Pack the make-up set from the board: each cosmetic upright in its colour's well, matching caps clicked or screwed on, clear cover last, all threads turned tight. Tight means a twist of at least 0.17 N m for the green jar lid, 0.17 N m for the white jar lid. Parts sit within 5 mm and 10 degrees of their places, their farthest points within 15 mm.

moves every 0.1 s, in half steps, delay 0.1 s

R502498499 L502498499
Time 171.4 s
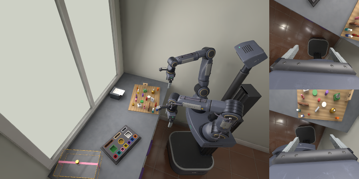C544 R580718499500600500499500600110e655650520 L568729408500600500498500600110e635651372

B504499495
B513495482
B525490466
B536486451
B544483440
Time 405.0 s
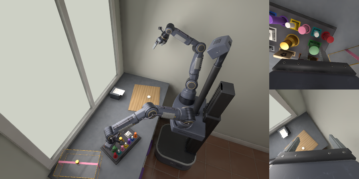C544 R557666577469588536576500565105e644650543 L463779373500600500453500412035e531695403

L502514506502564499500
L501504502501592502500
L501504504502608499500
L501504504502612499500
L503504503502616499500
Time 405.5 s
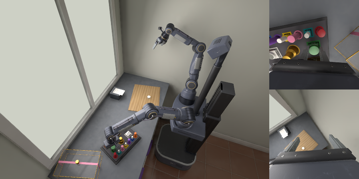C544 R557667577469588536576500565105e644650543 L463780374500600499411500454035e531695401

L503504503502616499500
L503504503501616498500
L506504505501616498500
L506504505501616498500
L507504504501614498500
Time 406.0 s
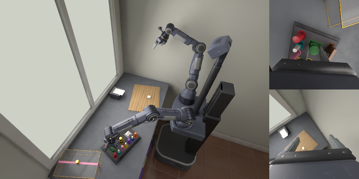C544 R557667577469588536576500565105e644650543 L462780374500600499416500554035e533695397

L507504502501614498500
L507504502501616498500
L507504502501616498500
L507502502499616498500
L506502500499616498500
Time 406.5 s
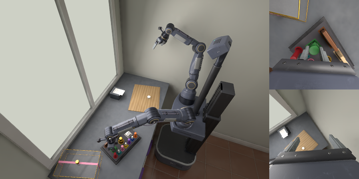C544 R557667577469588536576500565105e644650543 L462780374500600500503500600035e534695392

L506502500499616498500
L506502500501616498500
L506502498500616500500
L506502498500614500500
L504502499499616498500
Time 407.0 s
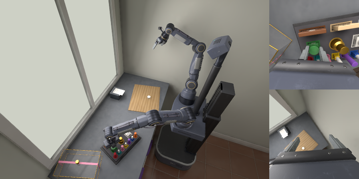C544 R557667577469588536576500565105e644650543 L462780375500600500588500548035e535696388

L503502497499614498500
L503502497500616500500
L503502497500608500500
L504502499500568500500
hold
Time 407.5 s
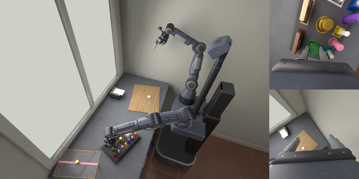C544 R557667577469588536576500565105e644650543 L463781374500600500586500450035e536697384

L502500499
hold
L502500499500502500511
hold
hold
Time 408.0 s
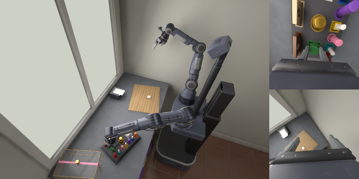C544 R557667577469588536576500565105e644650543 L463781374500600500580500440035e536697384

hold
hold
hold
hold
hold
L502494499500494500500
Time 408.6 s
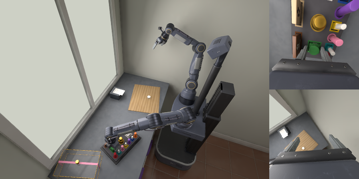C544 R557666577469588536576500565105e644650543 L463781374500600500580500440046e536697384

L502494499500468500500
L502496501500438500500
L502498501500412500500
L502498501500396500500
L502498499498392501500
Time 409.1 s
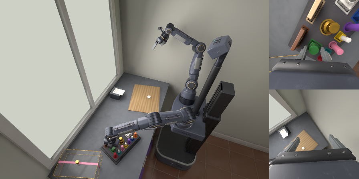C544 R557667577469588536576500565105e644650543 L463781374500600500599500486046e536697385

L502498501498390501500
L502498499500390500500
L500496500500388500500
L502498499500390500500
L502498501500390500500
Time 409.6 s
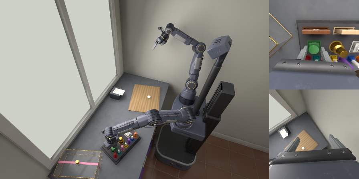C544 R557667577469588536576500565105e644650543 L462780374500600500565500576046e535695389

L502498501500390500500
L502498501500390500500
L502498501500388500500
L502498501500388500500
L502498499500388500500
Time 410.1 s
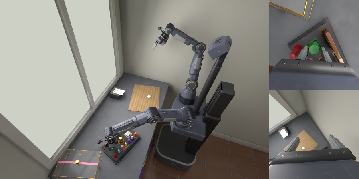C544 R557667577469588536576500565105e644650543 L463780374500600500470500596046e534695393

L502498501500388500500
L502498501500390500500
L502498501500392500500
L502498499498390501500
L502498499498390501500
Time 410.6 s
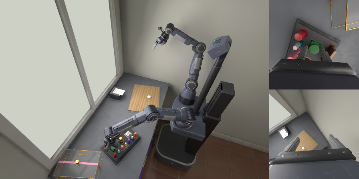C544 R557667577469588536576500565105e644650543 L463780374500600500403500525046e532695398

L502498501500390500500
L502498501500388500500
L502498499500388500500
L502498501500392500500
L502498499498390501500
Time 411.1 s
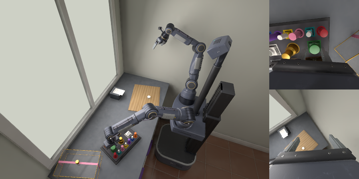C544 R557667577469588536576500565105e644650543 L463780374501600500428501431046e531696402

L502498499498398501500
L502498501500434500500
L502498501500474500500
L502498499
hold
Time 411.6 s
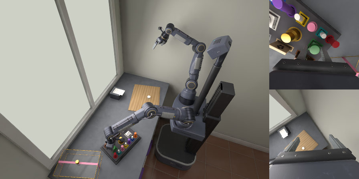C544 R557667577469588536576500565105e644650543 L462780374501600500479500402046e530696405

hold
hold
L502498499500500500486
hold
hold
L502498501
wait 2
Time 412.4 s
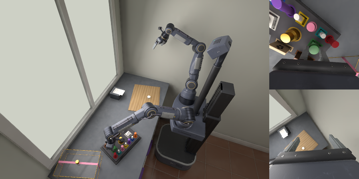C544 R557667577469588536576500565105e644650543 L463780374501600500479500402035e530697405

L502500501501500502496
hold
L502502501500518500500
L502502501500546500500
L502502501500574500500
L502502501502596499500
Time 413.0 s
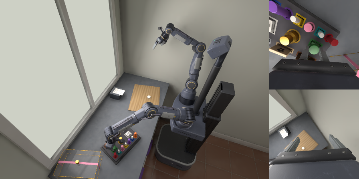C544 R557667577469588536576500565105e644650543 L463780374500600500465500406035e530696404

L502502501502606499500
L502502501502610499500
L502502501502608499500
L502502501502608499500
L502502501502610499500
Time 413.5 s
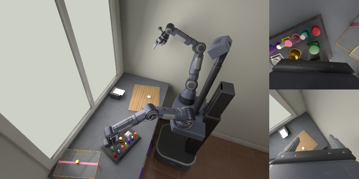C544 R557667577469588536576500565105e644650543 L462781374500600500404500472035e531695400

L502502501502610499500
L504502501502610499500
L504500501502610499500
L504500501500608500500
L504500501500610500500
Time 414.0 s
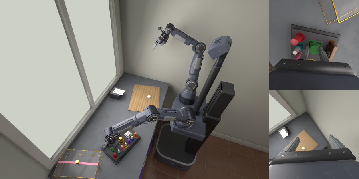C544 R557667577469588536576500565105e644650543 L462781374500600500424500565035e533695396

L502500501501610498500
L502500501501610498500
L502500501500608500500
L502500501500608500500
L502500501500608500500
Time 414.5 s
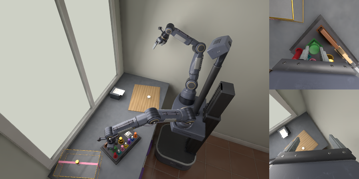C544 R557667577469588536576500565105e644650543 L462781374500600500513500599035e534695392

L502500501502608499500
L504500501502608499500
L502500501500608500500
L504500501500606500500
L504500501499610498500
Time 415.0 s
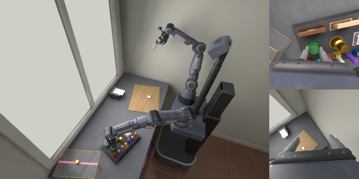C544 R557667577469588536576500565105e644650543 L462781374500600500590500544035e535696388

L504498501501600498500
L505498503502580499500
L504498501500556500500
L504498501500536500500
L504498499500520500500
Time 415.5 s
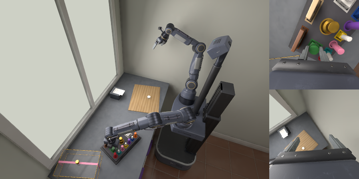C544 R557667577469588536576500565105e644650543 L462781374500600500595500469036e536697385

hold
hold
hold
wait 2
L502498499499500498490
hold
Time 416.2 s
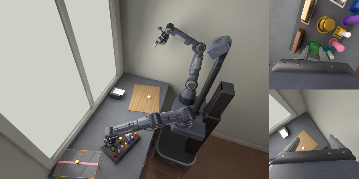C544 R557667577469588536576500565105e644650543 L462781374500600500592500461035e536697385

hold
hold
L504498499
hold
L504498499500510500500
L504498499500526500500
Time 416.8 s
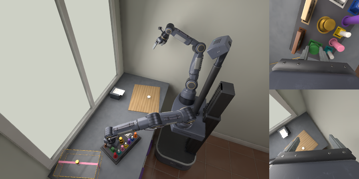C544 R557667577469588536576500565105e644650543 L462781374500600500592500461035e536697385

L504498501500536500500
L504498501500538500500
L504498501500532500500
hold
hold
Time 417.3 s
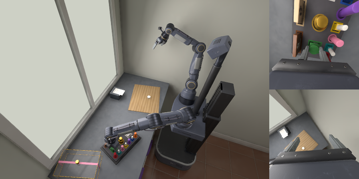C544 R557667577469588536576500565105e644650543 L462781374500600500582500442035e536697384

hold
hold
hold
L504498501499506498519
hold
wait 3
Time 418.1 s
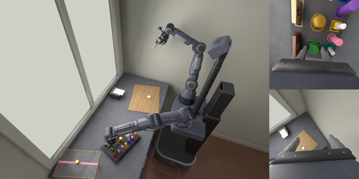C544 R557666577469588536576500565105e644650543 L463781374501600500580500439054e536698384

hold
L501482504
L503452503
L513434521501496502500
L532438555500490500500
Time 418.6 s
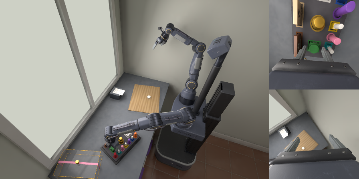C544 R557667577470588536576500565105e644650543 L463777374501600500579500439054e537696384

L546456582500482500500
L552474595500474500500
L555488598500466500500
L556494600500462500500
L555496596500462500500
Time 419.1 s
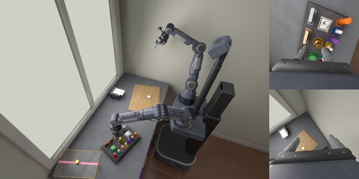C544 R557667577470588536576500565105e644650543 L474767395500600500589500455054e546678390

L556498600500462500500
L555498596500462500500
L556498600500460500500
L555498598500460500500
L555498596502462499500
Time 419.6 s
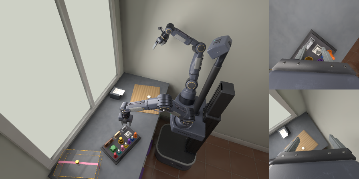C544 R557667577470588536576500565105e644650543 L488767421500600500599500489054e552668400

L555498596501462498500
L555498598499460498500
L556498600500460500500
L555498596500462500500
L555498596500462500500
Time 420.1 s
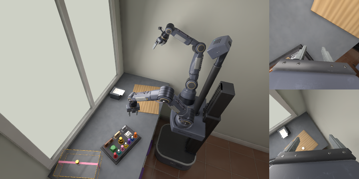C544 R557667577470588536576500565105e644650543 L502767447500600500597500524054e555663412

L555498598500460500500
L555498598502460499500
L555500596502462499500
L555498598500460500500
L555498598500460500500
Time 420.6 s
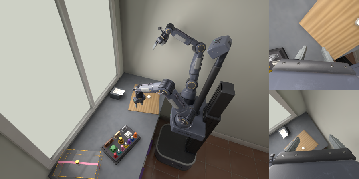C544 R557667577469588536576500565105e644650543 L516767473500600500583500556054e558661427

L555498596500460500500
L555500598502460499500
L554502594501462502500
L555504596501462502500
L553516592502464499500
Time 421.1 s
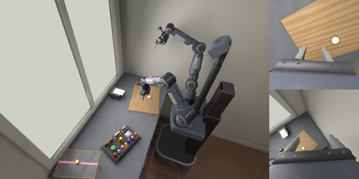C544 R557667577469588536576500565105e644650543 L530767500500600499557500582054e563662446

L551532591502468499500
L542550575500478500500
L530564551500488500500
L516560524502494499500
L506538506
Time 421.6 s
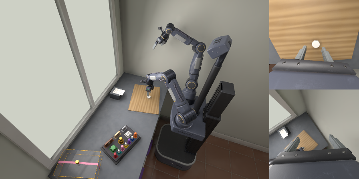C544 R557667577469588536576500565105e644650543 L542777521500600499536501593054e568671465

L502516499
L501506498
hold
hold
hold
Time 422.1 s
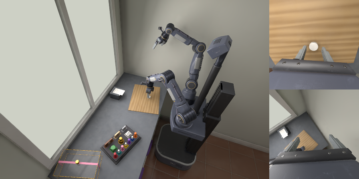C544 R557667577469588536576500565105e644650543 L542783522501600500535500594054e567674468

hold
hold
hold
L499498496
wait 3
L501518496501500502500
L500534494
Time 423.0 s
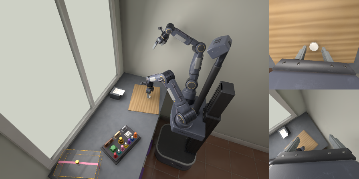C544 R557667577469588536576500565105e644650543 L542783522501600500535500594054e567673468

L501534496
L501520498
L501508498
hold
hold
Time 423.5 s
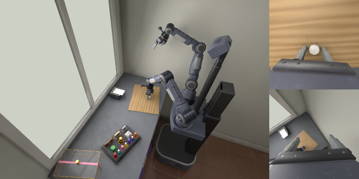C544 R557667577469588536576500565105e644650543 L542789522500600500535500594054e566676470

hold
hold
L501498498500500500478
hold
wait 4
L501484496
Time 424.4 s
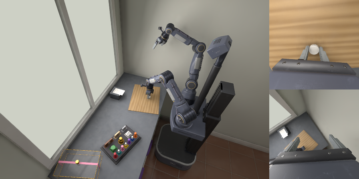C544 R557667577469588536576500565105e644650543 L542789521500600500535500594035e566676470

L500456494501498502496
L491432478501486502500
L481422451500468500500
L469432428499452498500
L459450408500440500500
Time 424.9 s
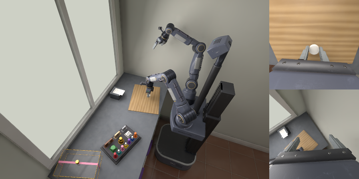C544 R557667577469588536576500565105e644650543 L540778517499600500525500597035e568669463

L456474398500436500500
L456488396500434500500
L455494393500432500500
L455498395500434500500
L455498393500434500500
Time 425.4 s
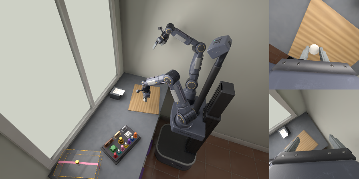C544 R557667577469588536576500565105e644650543 L528770491500600500467500594035e569660448

L454498397500434500500
L455498395498434501500
L456500396498434501500
L455500395500434500500
L453498393501432502500
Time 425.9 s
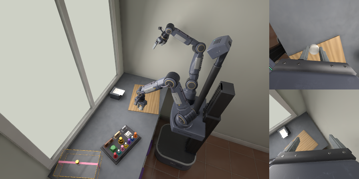C544 R557667577469588536576500565105e644650543 L516770463500600500418500558035e567657439

L453498395501434502500
L453498395500434500500
L455498393500434500500
L456498396498436501500
L455500395498434501500
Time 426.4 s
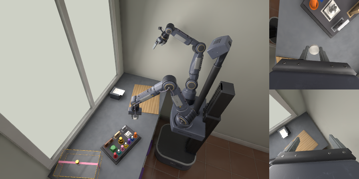C544 R557667577469588536576500565105e644650543 L504770436500600500400500500035e562659432

L456504398500440500500
L457508402501452502500
L463516413501472502500
L475520439498488501500
L489520472
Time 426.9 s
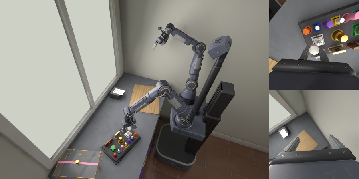C544 R557667577469588536576500565105e644650543 L492772409500600500411500454035e552665426

L500514492
hold
hold
L501498502
hold
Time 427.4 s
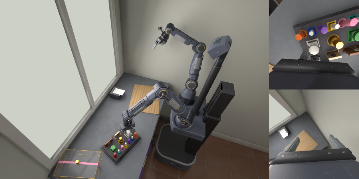C544 R557667577469588536576500565105e644650543 L491775405500600499412500453035e549668425

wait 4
L504498499
hold
hold
hold
L504508501502498499500
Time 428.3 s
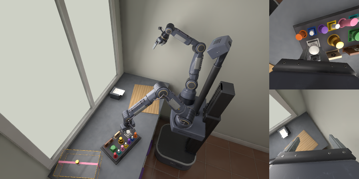C544 R557667577469588536576500565105e644650543 L491775406500600499412500453035e549668425

L504518501
L504520501
L502518501
L501514502
L499510502501506502500
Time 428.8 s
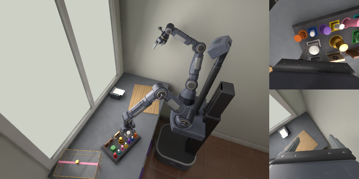C544 R557667577469588536576500565105e644650543 L491780406500600500412500452035e547669425

L501508504502532499500
L501508504502562499500
L503508503502588499500
L503508503500604500500
L503508503500610500500
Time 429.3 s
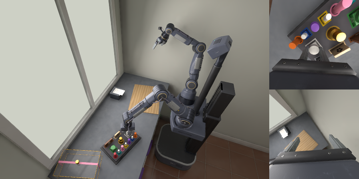C544 R557667577469588536576500565105e644650543 L491780406500600500400500499035e547669420

L503506503502612499500
L503506503502612499500
L505506503502612499500
L505506503502610499500
L505506503500610500500
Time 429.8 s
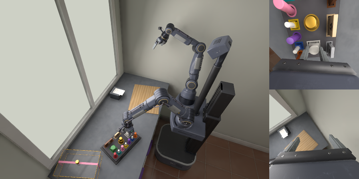C544 R557667577469588536576500565105e644650543 L490780406500600500446500584035e548668411

L504506501500610500500
L504506501502612499500
L506506500502612499500
L506506500500614500500
L506506498500612500500
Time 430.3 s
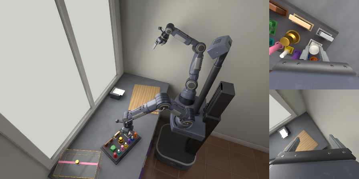C544 R557667577469588536576500565105e644650543 L490780406499600501542500591035e549669402

L506506498499610498500
L504506499500612500500
L504506499500612500500
L503506497500610500500
L503504497500614500500
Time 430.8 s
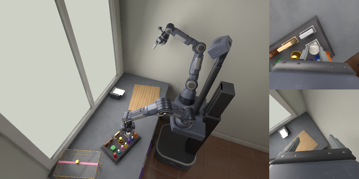C544 R557667577469588536576500565105e644650543 L491780407500600501599500513035e550671394

L503504497500612500500
L501504498500612500500
L501504498501612502500
L501504498501606502500
L500504500501566502500
